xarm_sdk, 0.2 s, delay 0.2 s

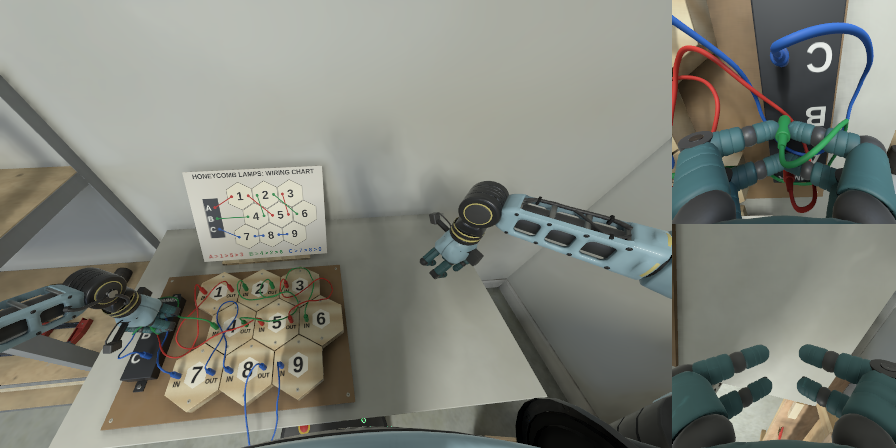R 403 -300 171, -2 -1 -100, 34 -94 0, 25, tips 18 -20 109, 19 21 109, -19 20 109, -19 -19 109. L 372 440 45, 1 0 -100, 6 100 0, 5, tips 19 10 108, 19 -11 109, -19 -5 109, -19 5 109. Base. Head -5 48. Camera 133 -4 671, 67 -6 -74, -9 -100 0
right.set_servo_cartesian([403.5, -299.7, 171.5, 180.0, 1.1, 20.1])
right.set_gripper_position(187)
right.move_thumb(18.5, -20.2, 108.7)
right.move_index(18.6, 20.6, 108.5)
right.move_middle(-18.6, 20.2, 108.9)
right.move_ring(-18.6, -19.4, 108.8)
left.set_servo_cartesian([371.5, 440.0, 45.2, -179.8, 0.5, 176.7])
left.set_gripper_position(37)
left.move_thumb(18.6, 9.9, 107.7)
left.move_index(18.6, -11.1, 108.5)
left.move_middle(-18.6, -4.5, 109.1)
left.move_ring(-18.6, 4.5, 109.2)
base.move(0.0, 0.0, 0.0)
head.move(-5.0, 48.0)

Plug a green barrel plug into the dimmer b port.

right.set_servo_cartesian([402.5, -301.4, 171.3, 180.0, 1.0, 20.1])
right.move_index(18.6, 20.8, 108.6)
right.move_middle(-18.6, 20.2, 108.8)
right.move_ring(-18.6, -18.8, 108.2)
left.set_servo_cartesian([371.0, 438.7, 64.8, -180.0, 0.0, 176.8])
left.set_gripper_position(0)
left.move_thumb(18.6, -3.2, 96.2)
left.move_index(18.6, 7.7, 90.7)
left.move_middle(-18.6, 15.3, 87.5)
left.move_ring(-18.6, -16.1, 87.6)
base.move(-0.2, 0.0, 0.0)
